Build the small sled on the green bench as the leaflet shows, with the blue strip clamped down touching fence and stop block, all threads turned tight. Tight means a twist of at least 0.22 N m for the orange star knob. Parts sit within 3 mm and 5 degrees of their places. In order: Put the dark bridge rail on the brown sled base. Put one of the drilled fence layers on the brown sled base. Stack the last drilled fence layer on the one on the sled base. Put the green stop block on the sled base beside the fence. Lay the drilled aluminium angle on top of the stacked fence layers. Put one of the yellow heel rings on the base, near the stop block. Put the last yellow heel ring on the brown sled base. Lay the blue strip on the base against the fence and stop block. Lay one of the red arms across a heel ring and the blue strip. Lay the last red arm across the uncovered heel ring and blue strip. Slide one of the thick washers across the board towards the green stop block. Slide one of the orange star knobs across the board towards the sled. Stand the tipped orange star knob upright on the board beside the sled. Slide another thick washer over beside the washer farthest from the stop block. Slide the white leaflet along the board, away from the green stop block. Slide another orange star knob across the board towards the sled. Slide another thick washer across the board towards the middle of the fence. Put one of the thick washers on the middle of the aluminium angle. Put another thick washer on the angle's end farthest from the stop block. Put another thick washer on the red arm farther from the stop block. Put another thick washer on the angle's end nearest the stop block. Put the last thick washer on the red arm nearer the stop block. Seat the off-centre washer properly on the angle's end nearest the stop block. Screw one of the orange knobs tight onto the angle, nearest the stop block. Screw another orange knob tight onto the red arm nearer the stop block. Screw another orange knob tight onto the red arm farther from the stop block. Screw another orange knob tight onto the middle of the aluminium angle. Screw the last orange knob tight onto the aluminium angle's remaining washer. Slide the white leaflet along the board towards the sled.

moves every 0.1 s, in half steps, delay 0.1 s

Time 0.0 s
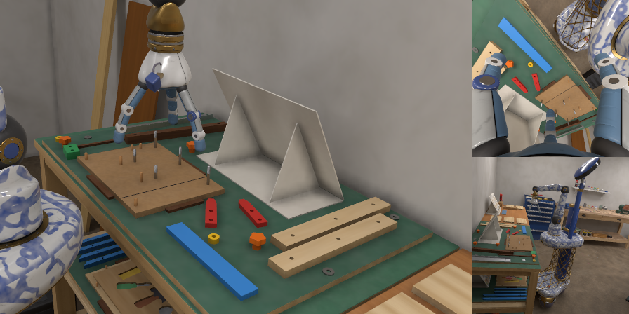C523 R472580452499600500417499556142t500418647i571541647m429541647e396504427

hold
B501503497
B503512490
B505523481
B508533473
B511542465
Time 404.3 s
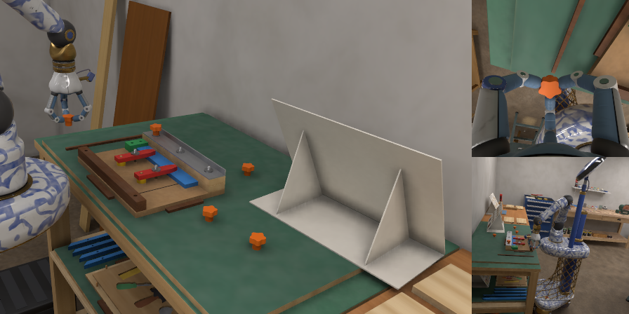C523 R386625579500600501550501414029t500476631i519511632m481510632e353516521

R522496490499426498500
R522496490497424499500
R526498489498424501500
R527500488500426500500
R527500488500426500500
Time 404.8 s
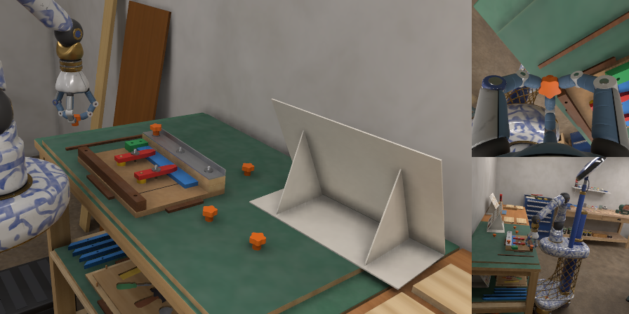C523 R392624577500600500594500467029t500476631i519511632m481510632e362512519

R527500488500426500500
R529502487500426500500
R529502487499426498500
R527500488499426498500m505497498e518498496
R527500488497424499500e518498496
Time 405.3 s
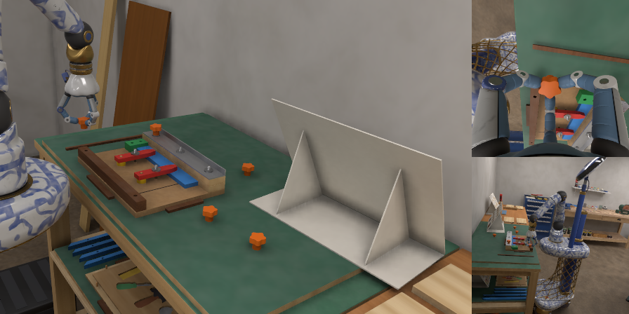C523 R400624574500600500594500534029t500476631i519511632m481510632e370510517

R529500487498424501500e520498497
R529500487500424500500
R529502487500426500500
R527502486499426498500
R527502488499426498500
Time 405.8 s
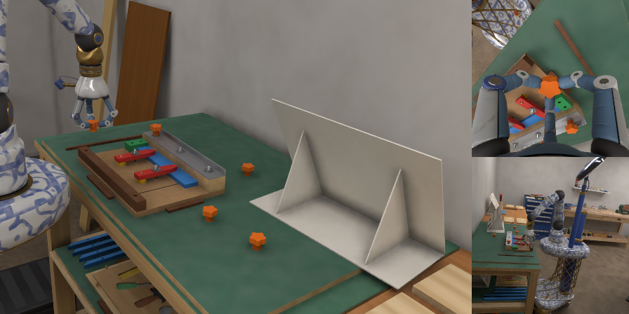C523 R407624570500600500549500587029t500476631i519511632m481510632e376510516

R527500488497424499500
R529500487497424499500
R529502487500426500500i495496497
R527502486500426500500
R527500486499426498500
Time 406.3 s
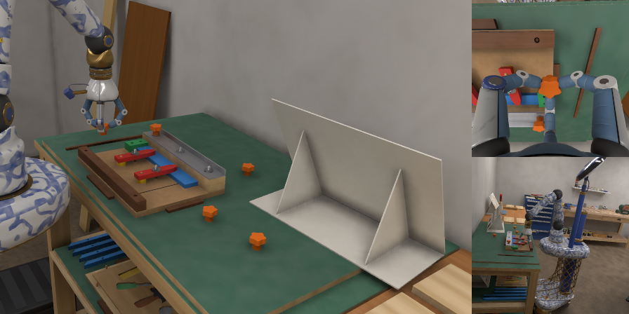C523 R415625567500600500482500598029t500476631i519511632m481510632e381509515

R529500487499424498500
R529502487497424499500
R529502487497426499500
R527500488500426500500e513500500
R527500488500426500500
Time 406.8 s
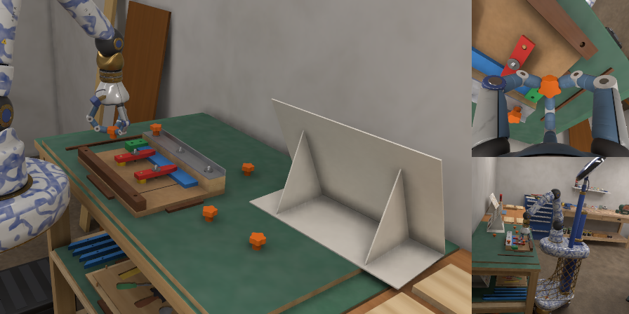C523 R422625564501600500427501569029t500476631i519510632m481510632e386509513

R527502488499424498500
R529502487499424498500
R529500487499426498500
R527500488497428499500
R526500489498432501500
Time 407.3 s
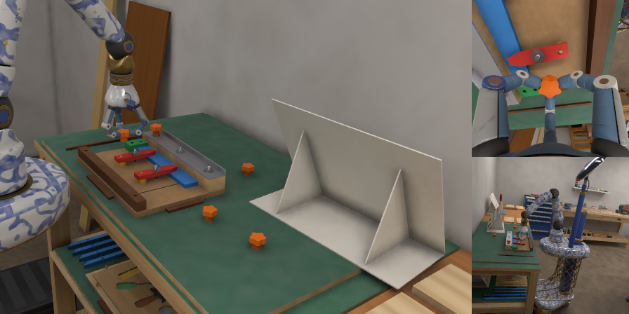C523 R430626560501600500400501499029t500476631i519510632m481510632e391510513

R520500491500448500500
R512500493500464500500
R505500496500482500500
hold
hold
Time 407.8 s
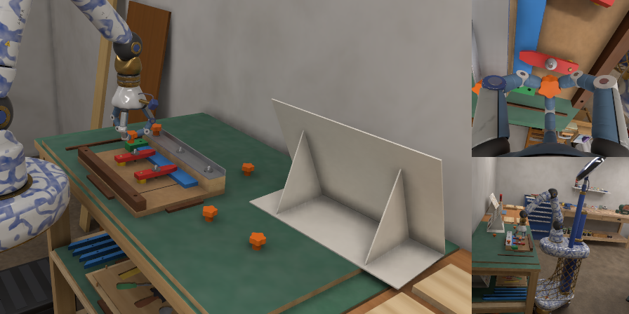C523 R435626558500600500409500458029t500476631i519510632m481510632e394510512

hold
R500500500500500500500
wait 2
R509506495499504498500
R516512490497510499500
R515512488497512499500
R512510491499508498500
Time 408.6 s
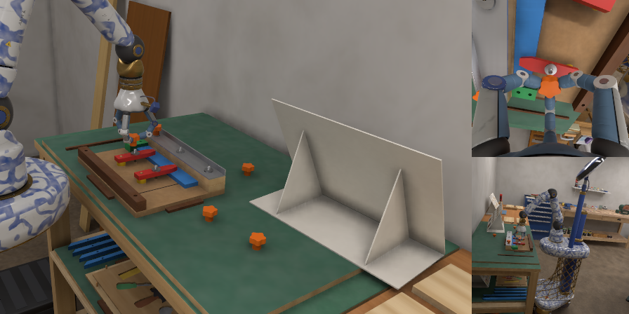C523 R437628557501600499407500462029t500476631i519510632m481510632e395510512

R506506493499504498500
hold
hold
hold
R500502500
R500506500
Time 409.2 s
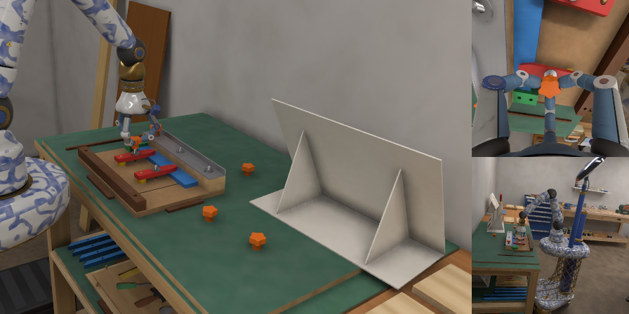C523 R438629556502600498406501465029t500476631i519510632m481510632e396511513

R500508500
R500508500
R500500500
hold
R500496500
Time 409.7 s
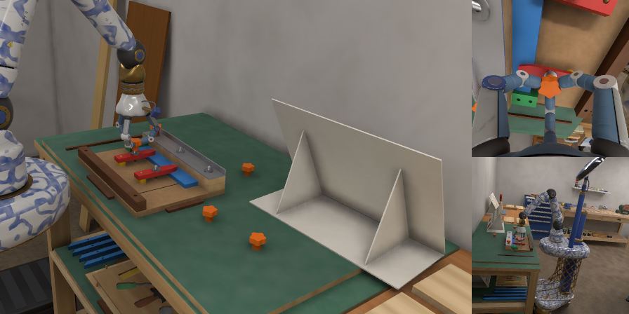C523 R438630556502600498406501465029t500476631i519510632m481510632e396511514

hold
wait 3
R501502502
R501504504
hold
R499502503t500504498i494496496m504497498
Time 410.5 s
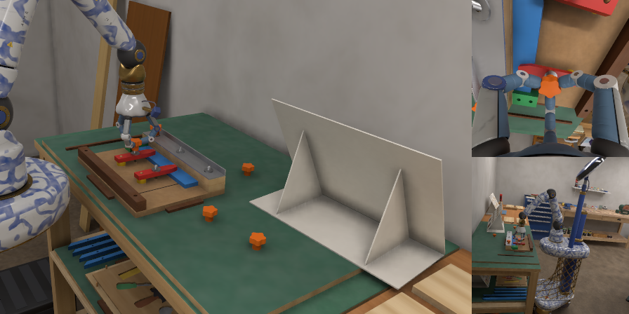C523 R438630556502600498406501465029t500476631i520510632m481510632e396511514

R496502501
hold
R497500499
R497500499
R499502498i495497497m502498498
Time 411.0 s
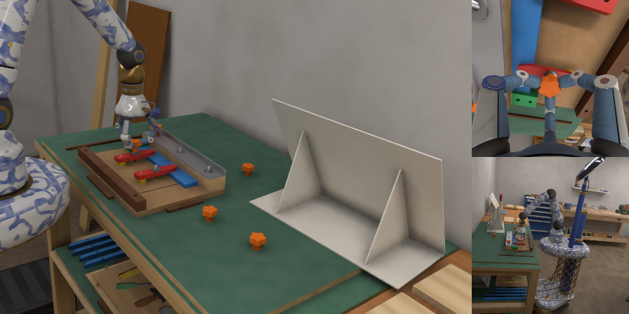C523 R438631556502600498406501465029t500476631i520510631m481510632e396511514

R499502498m503497498
R501502497i494496497
hold
R502502499m504498498
hold
R503502501
R503502503
hold
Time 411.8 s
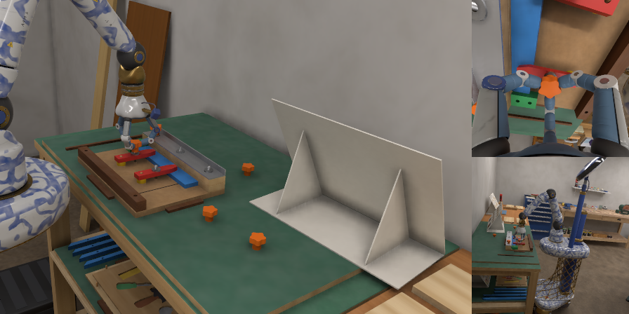C523 R438631556502600498406501465029t500476631i520510631m481510632e397512514

R501502504
hold
R499502503
R498502501
hold
hold
R500500500
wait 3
R501500502500528500500t500505498i492495496m505497498
R501502504500558500500t500508496i489493493m508495495
R501502504500586500500
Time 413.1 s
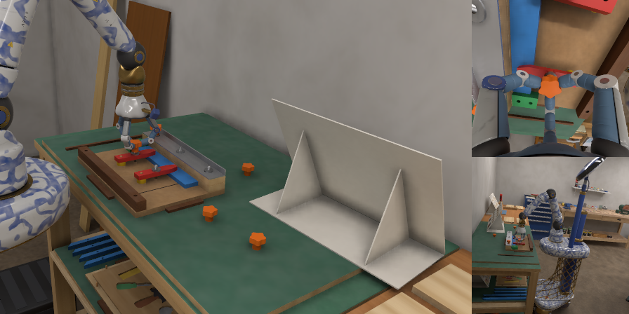C523 R438631556502600498404501472029t500476631i520510632m481510631e397512515

R501502504500602500500i488494493m508494496
R503502503500610500500
R503502503501612502500e487508524
R505502502501612502500
R505502502500614500500
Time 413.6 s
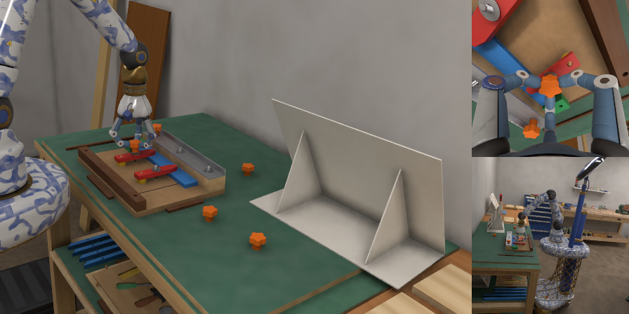C523 R439631556499600497419501559028t500476631i520510632m482509631e394513519

R504502501500612500500
R504502501502612499500
R504502501502612499500e484508521
R506502498500612500500
R504502499500612500500
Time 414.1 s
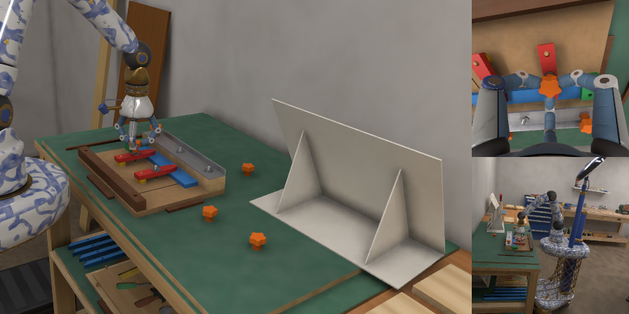C523 R440631556497600499510501599028t500476631i520509632m482509632e390514523

R504502499500612500500
R503502497502612499500e478510521
R503502497502612499500
R503502497500612500500
R501502496500612500500
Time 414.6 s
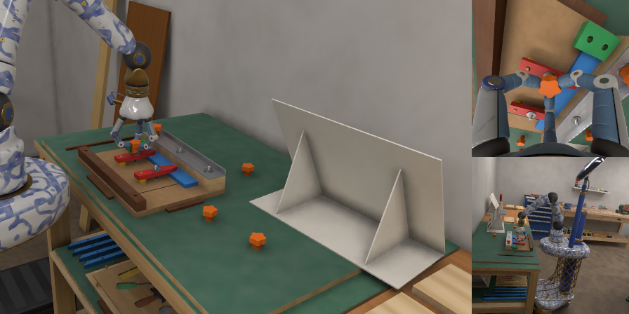C523 R440631555497600502591502542028t500476631i520509632m482509632e385516528

R501502496499614498500e469516526
R501502496500612500500
R499502496500612500500
R499502496499612498500e462526535
R497502499499614498500
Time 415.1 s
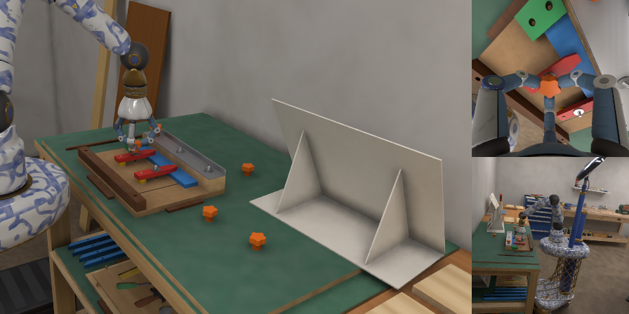C523 R439631555499600503582502443028t500476632i520509632m482508632e378520535

R497502499499614498500
R497502499500614500500e463540539
R497502499500612500500
R498502501500612500500
R498502501500604500500
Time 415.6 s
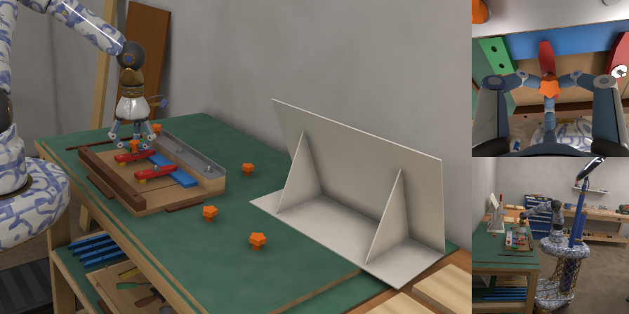C523 R438631555502600502492502400028t500476632i520509632m482508632e367529544

R500502500498566501500
R499502498498526501500
R501502497
hold
R500500500500500500500
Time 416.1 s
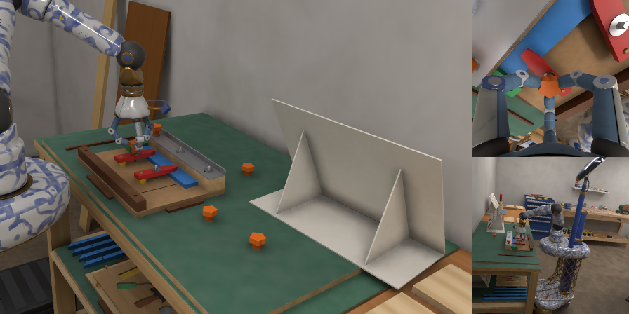C523 R438631556502600500445501417028t500476632i520510632m482508632e364535549

hold
Rt500509495m508496496
hold
Rt500508496i490494494m506497497
R499500498500496500500t500503499i496497498m503498499
R501502497500490500500t500499500i501500500m500499500
R501502497498488501500m499500500
R502500499498488501500t500498500i502501500m499501500
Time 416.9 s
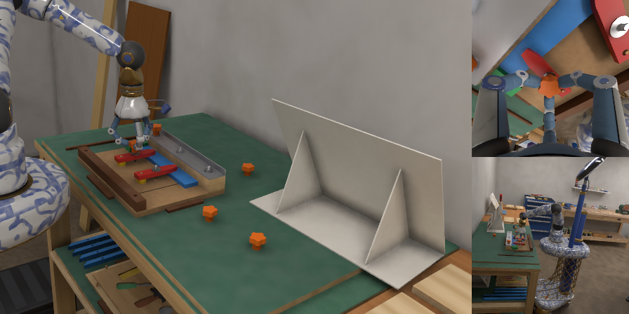C523 R438631555502600500447501415029t500475632i520510632m481508632e364534548

R503500501500486500500t500498500i502501500m499502500
R503498501500480500500t500495500i504503500m496504500
R503498501501464502500t500496500i505504500m494506500
R503498501499444503500
R503498501499420503500t500500501i502502501m497503501
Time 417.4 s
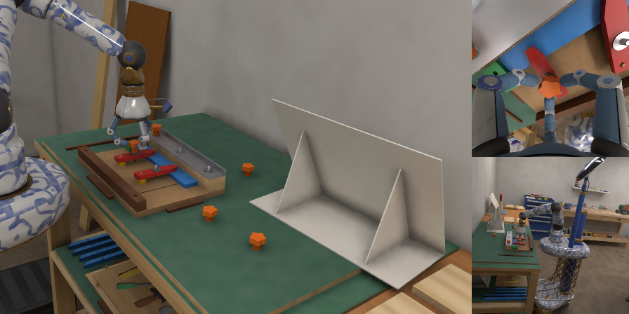C523 R439631556501600500465500406039t500471632i524512632m477512632e366532547

R503498501499400503500e525470474
R503498501501390502500
R501498502500388500500m501500500
R500498500500386500500e526470467
R500500500500386500500
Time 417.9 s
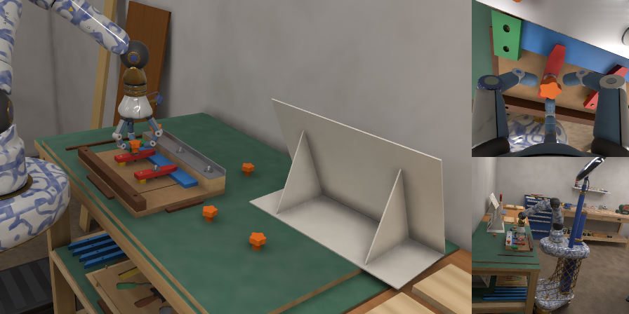C523 R439631556500600500551500414044t500470633i526515633m474515633e374524539

R500500500500386500500
R500498500500388500500
R500498500500388500500e526482471
R500500500500388500500
R500500500500388500500
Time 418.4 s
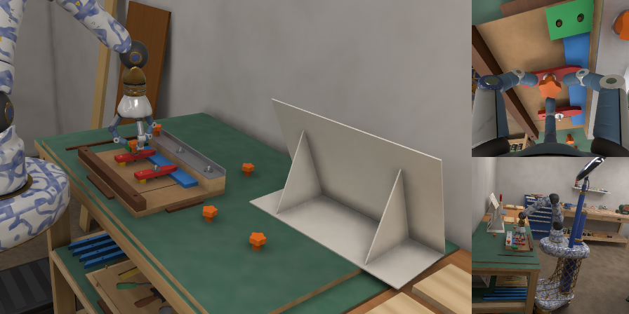C523 R439631556500600500600500503043t500471633i526515633m474515633e381517531

R500498500500386500500
R500498500498388501500
R500500500498388501500e520494484
R500500500500388500500
R500500500500388500500
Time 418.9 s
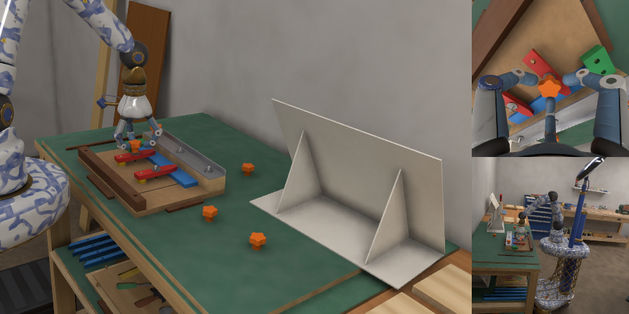C523 R439631556500600500547500588043t500470633i526515633m474515633e388514524

R500500500500388500500
R500500500500388500500
R500500500498386501500
R500498500500388500500e513498489
R500498500500388500500
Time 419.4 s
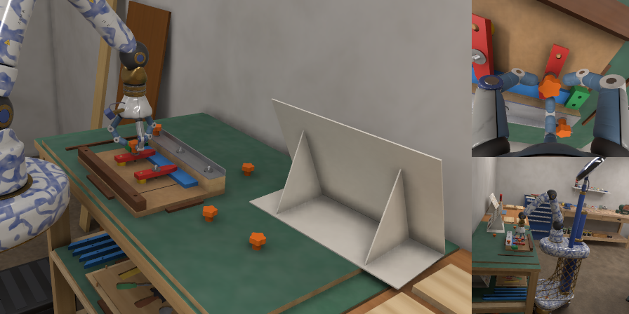C523 R439631556500600500447500585043t500470633i526515633m474515633e393512518

R500500500500388500500
R502500499499386498500
R500500500499386498500
R500498500500386500500
R500500500500390500500
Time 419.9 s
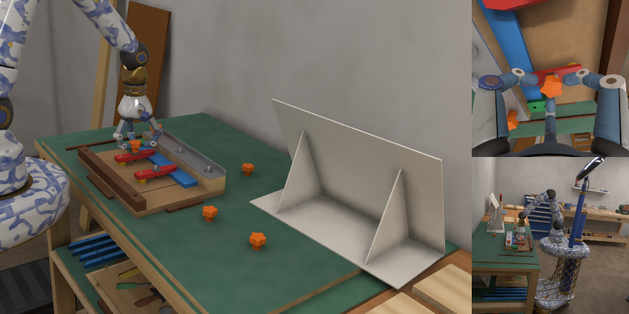C523 R439631556500600500400500496043t500470633i526515633m474515633e397512515

R500500500500426500500
R500500500500470500500
R500498500
hold
Rt500503500i498499500m502499500
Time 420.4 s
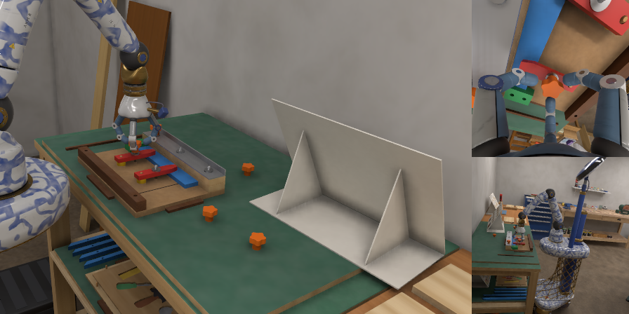C523 R439631556500600500417500444043t500471633i526515633m474515633e400512512

R499500498500504500500t500508500i493497500m507496500
R500500500500508500500t500505500i495497500m505497500
R500500500500510500500t500503499i495498498m504497498e494500507
R500500500500510500500t500501500i499500500m502498500
R500500500500510500500t500502500m504497500
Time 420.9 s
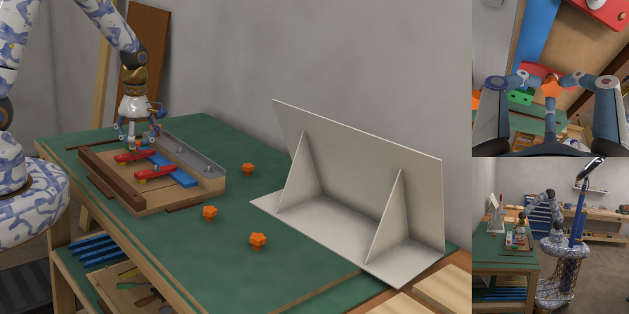C523 R439631556500600500414500448032t500476633i521512633m480512633e399512513

R500500500500514500500t500503500
R500500500500532500500t500500499i497498498m502499498
R500500500500554500500t500502498i493496496m505497496
R500500500500580500500t500505496i489495494m508495494
R500500500500602500500t500506496i489495494m509495494
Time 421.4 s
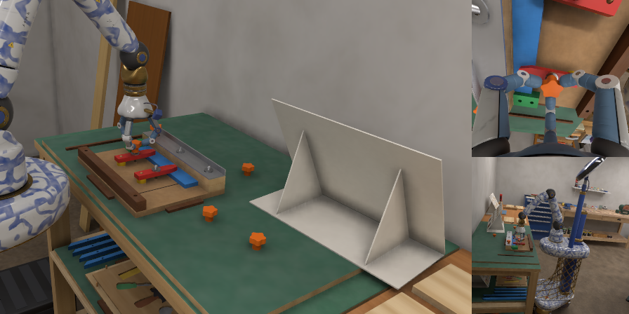C523 R439631556500600500404500472030t500477632i521511632m481511632e398512514

R500500500500612500500t500507496i488495493m509494494
R500498500500614500500t500507496i486494492m510494493e481502518
R499498503500614500500
R499498503502612499500
R501498502502614499500
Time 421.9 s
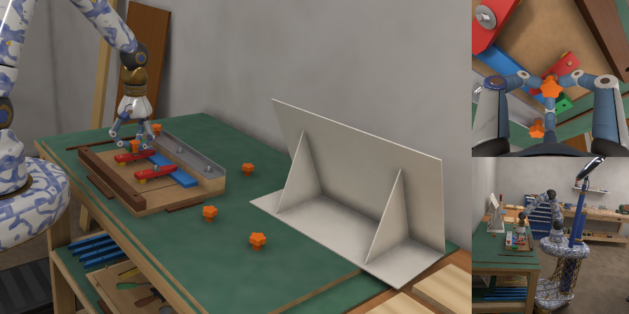C523 R439631556500600499425500566028t500477632i521510632m482510632e394512518

R501498502500614500500e480506520
R501498502500614500500
R501498502500614500500
R501498502502614499500
R501498502502614499500e475508524
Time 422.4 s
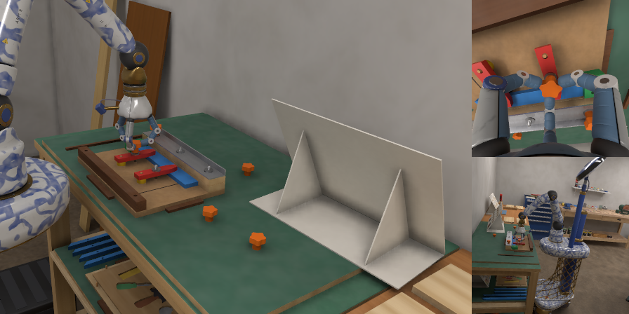C523 R439631556500600500510500599028t500477632i520510632m482509632e389514522

R501498502500614500500i487496492
R501498502500614500500
R501498502500614500500
R501498502500614500500
R501498502500614500500e469520533
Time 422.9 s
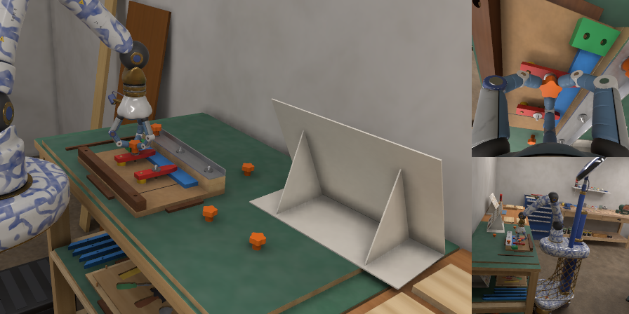C523 R439631556499600500595501530028t500477632i520510632m481509632e383516529

R503498501499614498500
R503498501499614498500
R503498501502616499500
R502500499502616499500
R502498499500614500500i488495493m513496493e468536540
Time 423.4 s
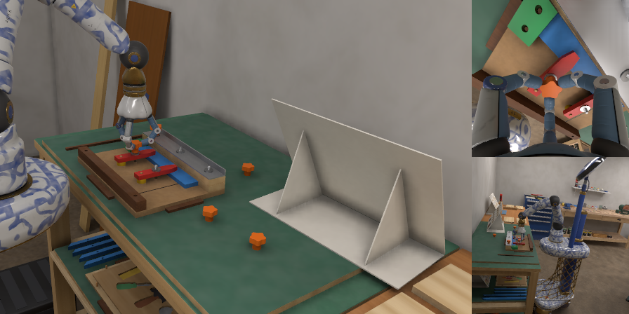C523 R439631556499600500573500432028t500477631i519511632m481509632e376522537

R502498499500614500500
R502500499500614500500
R501500497500614500500
R501500497500610500500
R501500497500576500500
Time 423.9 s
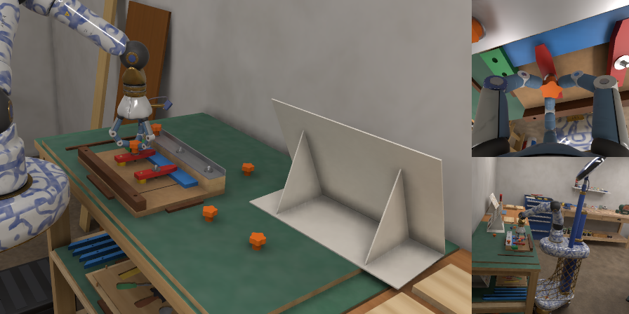C523 R439631556500600500476500403028t500478631i520511632m481510632e368531546

R499498498500532500500
hold
hold
R499498498500494500500t500506497i489495493m511496493
R499498498500490500500t500502499i495498498m505498498
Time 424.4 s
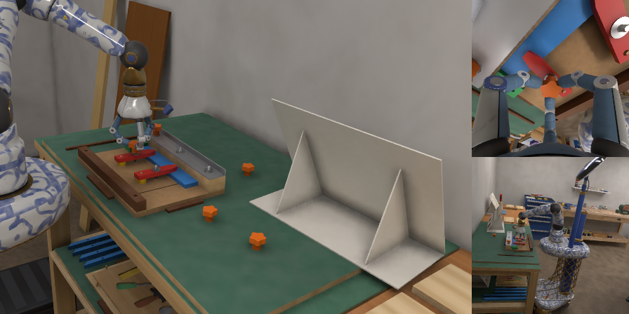C523 R439631556500600500445500417028t500478631i520511632m481510632e366534549

R499498498500488500500t500499500i501500500m500501500
R501498497500488500500t500499500m499501500
R499498498500484500500t500498500i502501500m499502500e502500499
R500498500500478500500i502501500m499502500
R500500500500462500500t500496500i504503500m496503500
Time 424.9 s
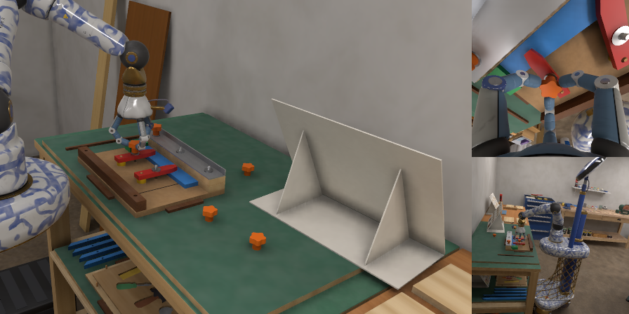C523 R439631556500600500454500411032t500475632i521511632m479510632e367533548

R500500500500440500500t500495500i504503500m495504500
R499498498500416500500t500496500m496503500
R500498500500396500500
R502498499500388500500e525468470
R500500500500386500500t500500501
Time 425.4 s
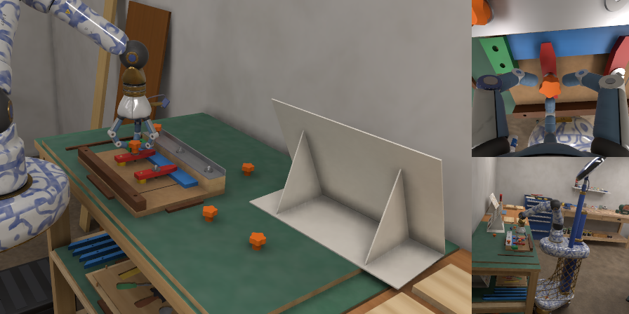C523 R439631556500600500516500401043t500470632i525514633m474514633e371527542

R498500501498388501500
R500498500498388501500
R502498499500388500500
R500500500500388500500e527480469
R500500500500388500500
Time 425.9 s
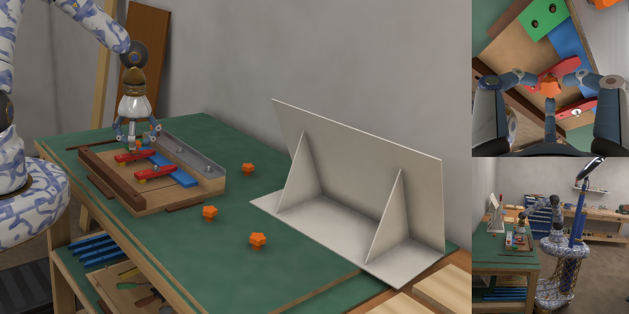C523 R439631556500600500594500465043t500470633i525515633m474515633e379519533

R500498500501386502500
R500498500501386502500
R500500500500388500500e520490480
R501500502500388500500
R500500500498388501500
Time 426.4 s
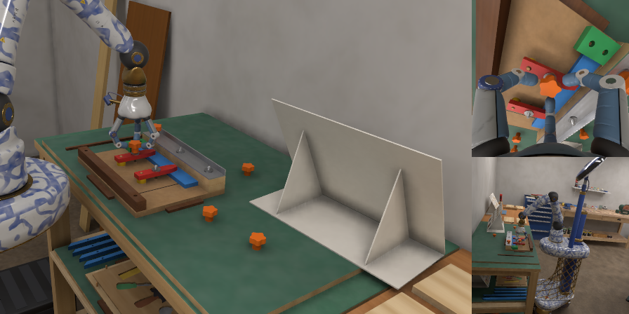C523 R439631556500600500576500564043t500470633i525515633m474515633e386515526

R500498500500388500500
R500498500500388500500
R500500500500386500500
R500500500500388500500e514496486
R500500500500388500500
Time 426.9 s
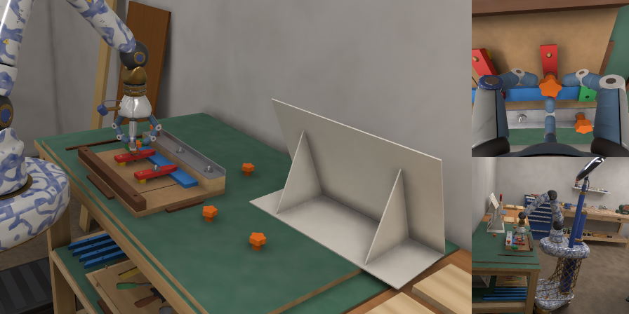C523 R439631556499600500482500598043t500470633i525515633m474515633e392513520

R500498500499388498500
R500498500499388498500
R500500500500386500500
R500500500498386501500
R500500500498388501500
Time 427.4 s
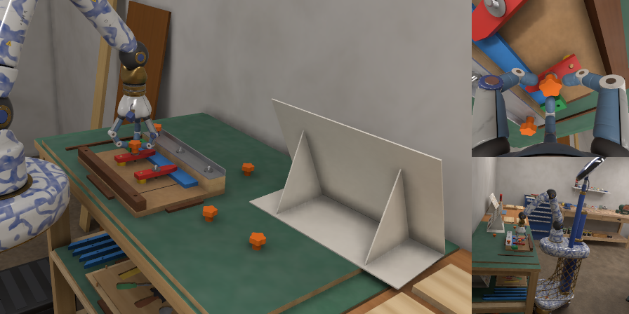C523 R439631556500600500406500533043t500470633i525515633m474515633e396512516

R500500500500388500500e509498490
R500500500500394500500
R500498500500432500500
hold
hold
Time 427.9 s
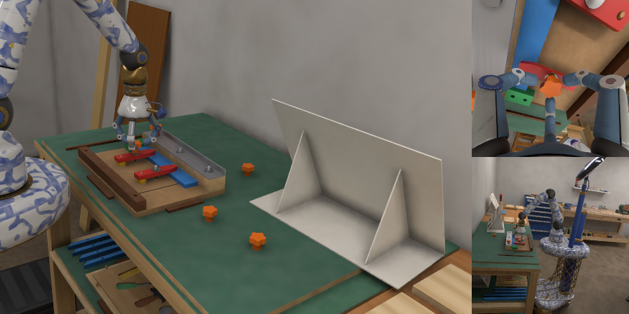C523 R439631556500600500416499446043t500470633i525515633m474515633e399512513

hold
R500500500500504500500t500507500i495497500m505498500
R500500500500508500500t500511500i491495500m510495500
R500500500500510500500t500503499i497498499m503498499
R500500500500510500500t500503497i494496496m506497496
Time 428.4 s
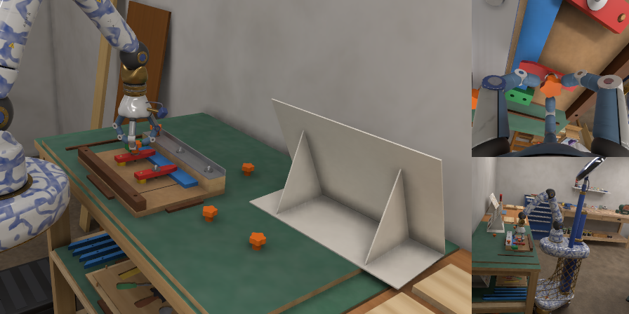C523 R439631556500600500415500447034t500476633i522513633m478513633e399512513

R500500500500510500500t500504495i490494492m509495493
R500500500500516500500t500506496i488494492m510494493
R501498502500536500500t500507497i487494493m511493494
R501498502500560500500t500506498
R501498502502586499500
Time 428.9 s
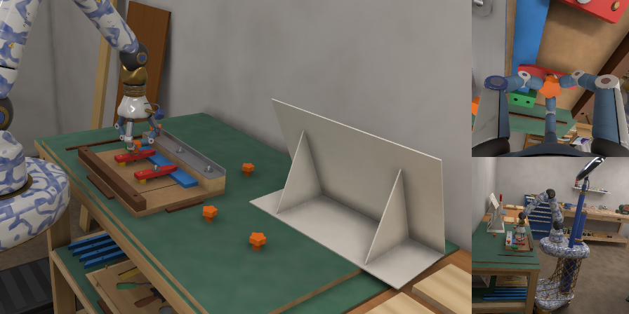C523 R439631556500600500407499462029t500479630i521511631m481512631e398512514

R500498500502606499500
R500498500500614500500
R501498502501614502500e482504520
R501498502501614502500
R501500502500614500500
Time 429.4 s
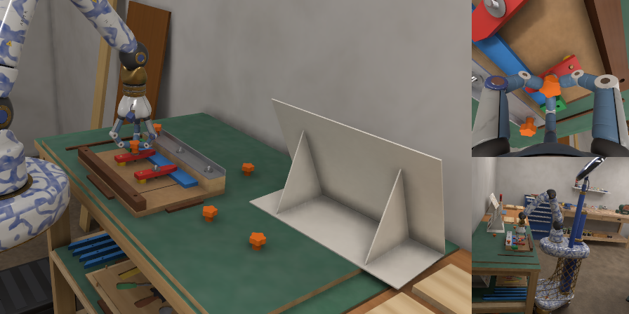C523 R439631556500600500415500552029t500479631i521510632m481512632e395512517

R500500500500614500500
R500498500500614500500
R500500500500614500500e479506523
R501500502500614500500
R500500500502614499500
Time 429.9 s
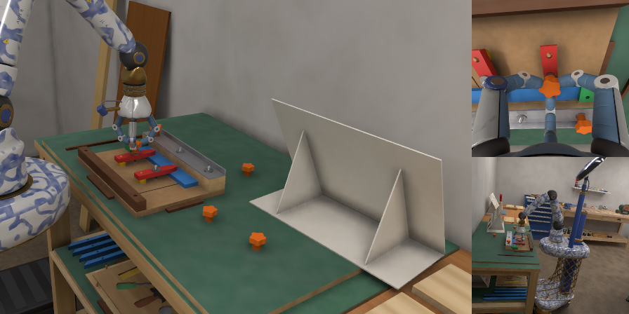C523 R439631556500600500504500600028t500479631i521510632m481511632e390513521

R500500500502614499500
R500500500500614500500e475512526
R500500500500614500500
R500500500502614499500
R500500500502614499500e472516527
